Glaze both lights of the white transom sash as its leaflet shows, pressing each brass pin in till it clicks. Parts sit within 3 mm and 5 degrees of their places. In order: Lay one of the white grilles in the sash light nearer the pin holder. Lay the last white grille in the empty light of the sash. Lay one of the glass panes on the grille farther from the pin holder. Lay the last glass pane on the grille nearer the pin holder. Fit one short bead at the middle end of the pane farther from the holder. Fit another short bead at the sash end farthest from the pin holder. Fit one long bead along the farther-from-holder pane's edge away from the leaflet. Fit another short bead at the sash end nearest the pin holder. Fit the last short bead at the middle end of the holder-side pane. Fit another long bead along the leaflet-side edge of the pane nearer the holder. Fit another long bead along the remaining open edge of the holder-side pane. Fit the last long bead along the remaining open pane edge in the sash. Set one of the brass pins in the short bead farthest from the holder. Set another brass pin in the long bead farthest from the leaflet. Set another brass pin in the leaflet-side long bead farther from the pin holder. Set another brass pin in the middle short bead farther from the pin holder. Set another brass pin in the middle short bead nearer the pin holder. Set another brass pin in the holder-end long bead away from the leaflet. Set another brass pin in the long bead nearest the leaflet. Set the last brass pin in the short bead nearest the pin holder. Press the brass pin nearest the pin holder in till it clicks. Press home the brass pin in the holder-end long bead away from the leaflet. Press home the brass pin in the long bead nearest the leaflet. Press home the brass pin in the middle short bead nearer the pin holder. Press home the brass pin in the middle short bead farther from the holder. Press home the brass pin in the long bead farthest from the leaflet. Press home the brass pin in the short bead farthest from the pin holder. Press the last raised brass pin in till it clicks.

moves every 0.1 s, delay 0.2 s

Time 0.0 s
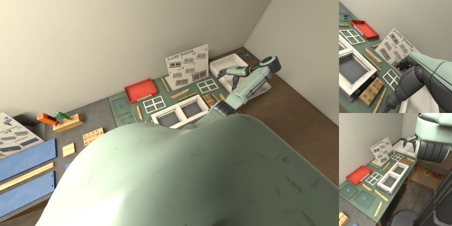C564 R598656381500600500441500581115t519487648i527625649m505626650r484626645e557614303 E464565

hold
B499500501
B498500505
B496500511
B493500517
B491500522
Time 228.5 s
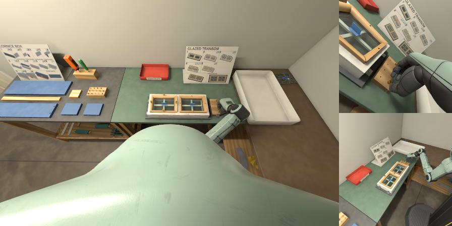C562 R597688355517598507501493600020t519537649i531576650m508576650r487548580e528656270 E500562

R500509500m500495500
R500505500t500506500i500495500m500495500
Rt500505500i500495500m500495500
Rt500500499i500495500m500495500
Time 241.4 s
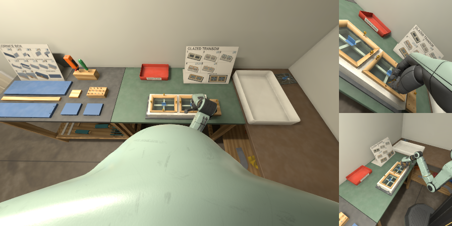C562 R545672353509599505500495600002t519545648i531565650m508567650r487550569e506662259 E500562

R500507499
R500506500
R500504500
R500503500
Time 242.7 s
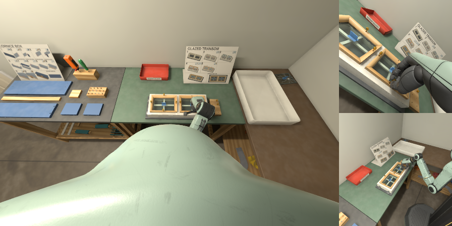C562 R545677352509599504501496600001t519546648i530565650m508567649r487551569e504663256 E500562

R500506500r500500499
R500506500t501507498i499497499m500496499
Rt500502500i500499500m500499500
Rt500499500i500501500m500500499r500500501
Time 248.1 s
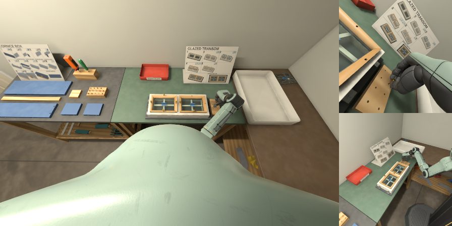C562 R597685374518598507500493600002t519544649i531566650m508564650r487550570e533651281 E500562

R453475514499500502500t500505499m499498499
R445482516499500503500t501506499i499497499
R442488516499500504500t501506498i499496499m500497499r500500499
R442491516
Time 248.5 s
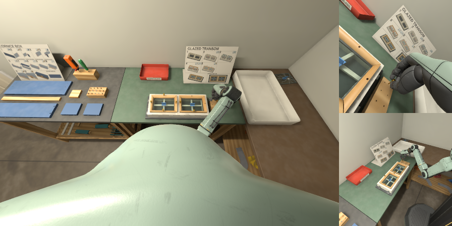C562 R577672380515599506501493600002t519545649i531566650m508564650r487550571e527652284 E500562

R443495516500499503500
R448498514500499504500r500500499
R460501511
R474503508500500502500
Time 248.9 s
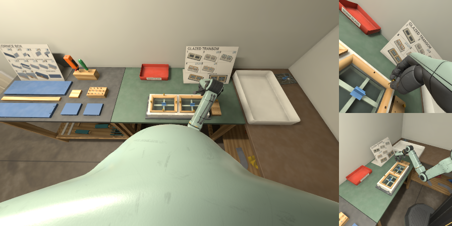C562 R555670386511599506500494600001t519545648i531566650m508564650r487550570e518654285 E500562

R488503504
R496501501t500505499
Rt500504499i499497499m500499500r500500501
hold
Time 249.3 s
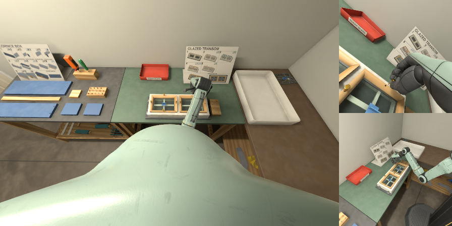C562 R545671389509599506501494600001t519545648i531566650m508564650r487550569e515655285 E500562

R501501499t500505499r500500502
R501504499501500500500
R500508498
R500509498501500500500
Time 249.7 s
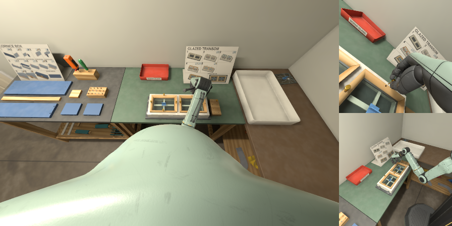C562 R546671389509599506501494600002t519544649i531566650m508564650r487550571e515655284 E500562

R500507499
R500505500
R500504501
R500504500
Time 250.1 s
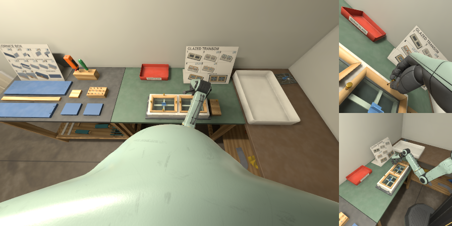C562 R545675388508599507501493600002t519544649i531566650m509564650r487550572e514656283 E500562

R500503500
R500502500
hold
hold
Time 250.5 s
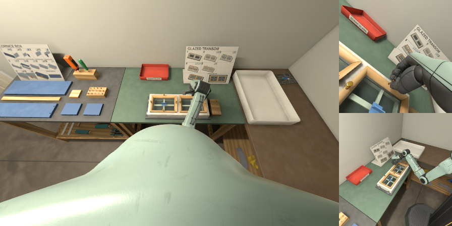C562 R546676389509599507501493600002t519544649i531566650m509564650r487550572e514656282 E500562

hold
R500502499t501507498i499496499m499497499
R500505498m499497498r500500498
R500505498t501508497i499495498m500496498r500501497
R500505499t501508498i499494498
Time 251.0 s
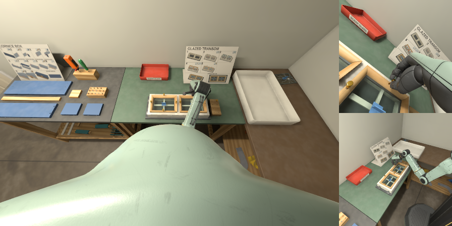C562 R546677388509599507501492600001t519545649i531566650m508563650r487550571e514656282 E500562

R500506500t501509498m500497499r500501498
R500506500t500507498i499496498
Rt500502499i499499499m500499499r500500501
Rt500499500i500501500m500500499
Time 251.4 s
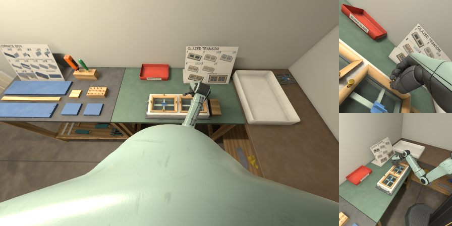C562 R546679388509599507501492600000t519545649i531566650m508563650r487552568e514656281 E500562

Rm500501500
Rt500499500i500501500m500501500
Ri500501500m500502501
Rt500497499i500503500m500504500
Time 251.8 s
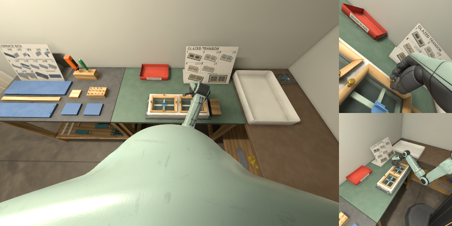C562 R546679388509599507501493600003t519543649i531567650m508564649r487551569e514657281 E500562

Ri500503500m500504500
Rt500498500i499503500m500504500
Rt500500501i500502500m500504500r500498503
R500498500t501499501i500502500m500504501r500498506
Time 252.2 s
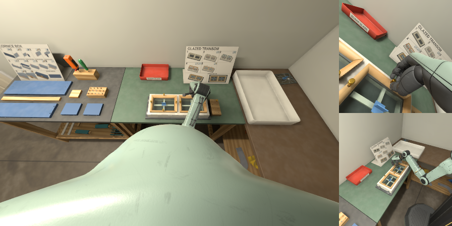C562 R546679388509599507501493600010t519541648i531571650m508569649r487551569e514657281 E500562

R500491500t501496500i500505500m500506500r500499506
R501483500r500499506
R508480500r500499504
R519482498500500499500r500499503
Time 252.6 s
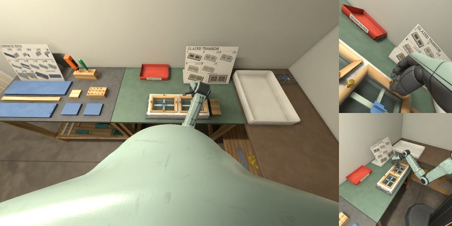C562 R546675388509599508501492600018t520538649i531575650m508574649r487549576e514656282 E500562

R534487497500500498500
R547493496500500498500r500500501
R554499495499500498500
R556504495499500497500
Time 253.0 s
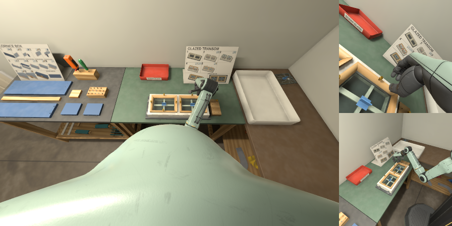C562 R560670387511599508500492600020t520537648i531576650m508575649r487548579e521653285 E500562

R556509496500500497500
R554513496500500497500
R549518495500501497500
R542522496501501497500
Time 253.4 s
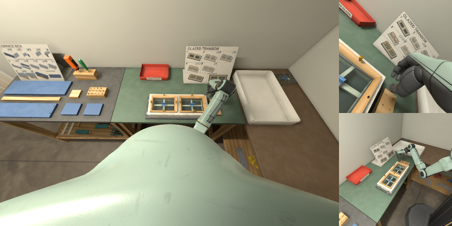C562 R584673385514599507500493600020t520537649i531576650m508575649r487548579e531649288 E500562

R528522497
R513518499500500498500
R503511500
R500504500
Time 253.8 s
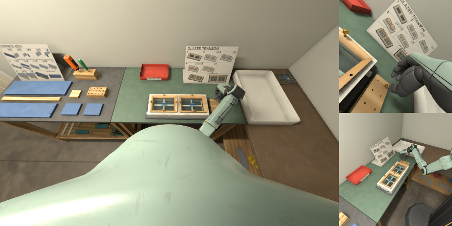C562 R597682383517598507500493600020t520537649i531576650m508575649r487548579e536647288 E500562

hold
hold
R500506498
R500512497
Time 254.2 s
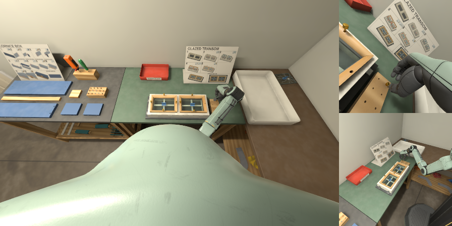C562 R598683383517598507500493600020t520537649i531576650m508575649r487548579e536647287 E500562

R500514497
R500514498t500501500i500498500m500499500
R500512499t500504500i500495500m500496500
R500509500i500495500
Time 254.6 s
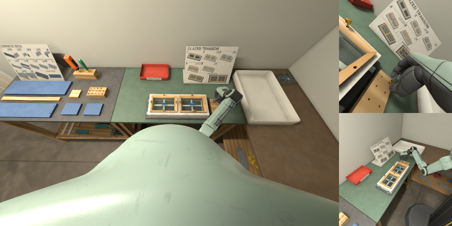C562 R598689382517598507500493600019t520537649i531576650m508575649r487548579e535649286 E500562

R500505500t500504500i500494500m500496500
Rt500504500i500494500m500496500
Rt500504500i500494499m500496500
Rt500504500i500494499m500496500
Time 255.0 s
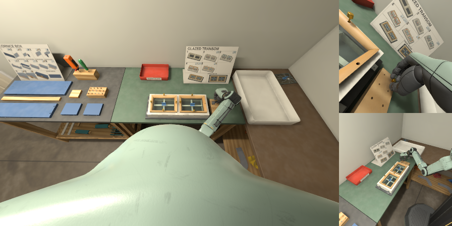C562 R598691382518598507500493600007t520542649i531568650m508569650r487548579e535649286 E500562

Rt500504500i500499500m500501500
Rt500505500m500501500
Rt500502499i499499499m500498499
Rt500505498i499496498m500495498r500500497
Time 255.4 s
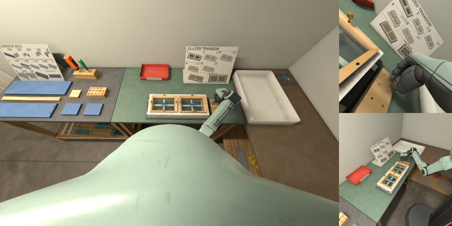C562 R598691382517598507500493600004t520545649i531566650m508569650r487548579e535649286 E500562

Ri499495498r500500496
hold
Ri499497499r500500497
Rr500500497
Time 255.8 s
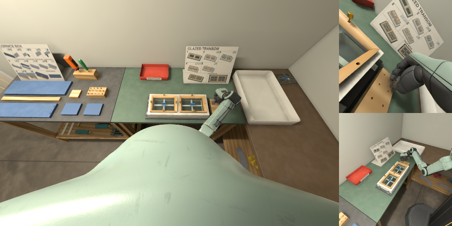C562 R598692382517598507500493600002t519545648i531565649m508568649r487549576e535649286 E500562

R500499500r500500497
R500493500r500501497
R500487500
R500482500t501505498m499497499r500501498
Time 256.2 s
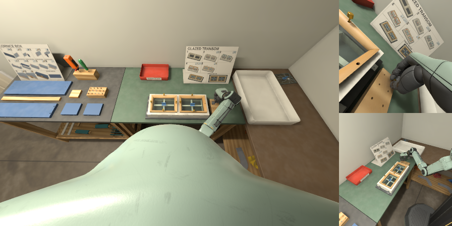C562 R598691382517598507500493600002t519545648i530565649m508568649r487549572e535649286 E500562

R499479499
R492473497500500501500r500501498
R484469493500500502500
R471471486499500503500
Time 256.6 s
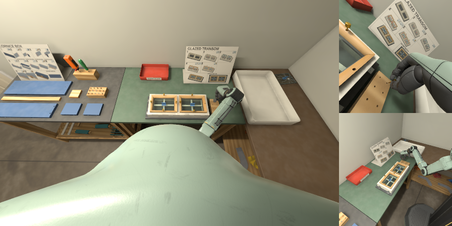C562 R596681381517598507500493600002t520545648i530565649m508567649r487550570e535648286 E500562

R460476481499500504500
R456484480499500505500
R459492481498500505500
R469500485498500504500
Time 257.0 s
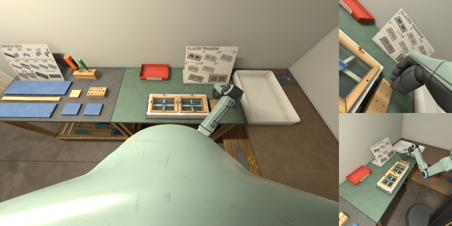C562 R581670374512599507501493600002t520545648i530565649m508567649r487551569e528653282 E500562

R479504491499499503500
R490504496
hold
hold
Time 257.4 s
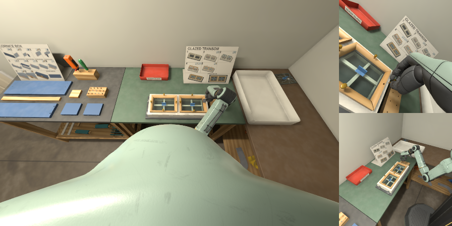C562 R571671370509599506500494600002t520545648i530565649m508567649r487551569e523656277 E500562

R500500500
R499500500
R497504499499501499500
R496508499498501498500
R496509500498500499500t499505499
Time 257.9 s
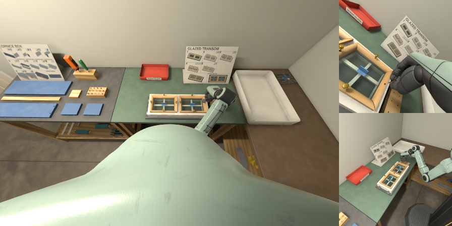C562 R571671370509599506501494600002t520545648i530565649m508567649r487551569e523656277 E500562

R498507500
R500505500
R501504500
R500504500
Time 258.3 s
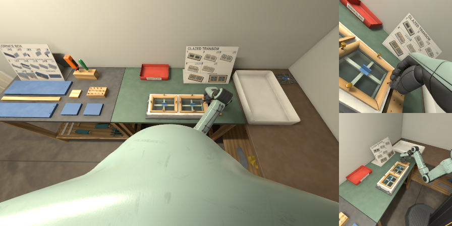C562 R570674369510599503501497600002t519545648i530565649m508567649r487551569e522656276 E500562

R500504500
hold
hold
hold
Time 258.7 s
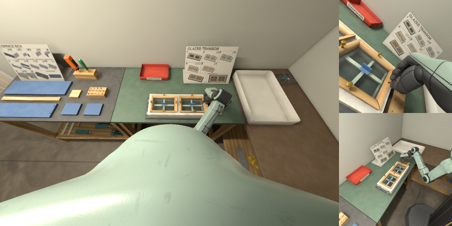C562 R570676370510599503501497600002t519545648i530564649m508567649r487551569e521656276 E500562

R499502500t501508497i500496499m500495498
R498504501t501509497r500501499
R499505501
R500505501i499497499
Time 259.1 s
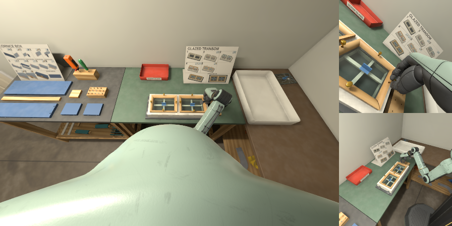C562 R569677370510599503501497600001t519546648i531564649m508567649r487551569e521657276 E500562

R500505500r500500499
R499506500t500506498i499498499m500496498
Rt500502500i500499500m500499500
R500503500t500499500i501500500m500501500r500500501
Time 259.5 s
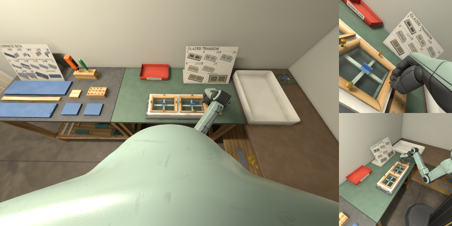C562 R569678370510599504501496600000t519546648i531563649m508567649r487551568e521657276 E500562

Ri500501500
Rt500499500m500501500
Rt500499500i500502500m500501500
R500500500t500498500i500502500m500502500
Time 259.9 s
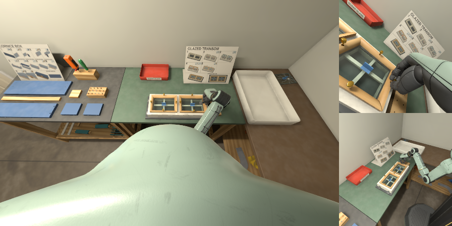C562 R569679370510599503501497600002t519545648i531564649m508569649r487551568e520657275 E500562

Ri500502500
R500498500t500499500i500502500
R500492500t500501500i500501500
R500485500
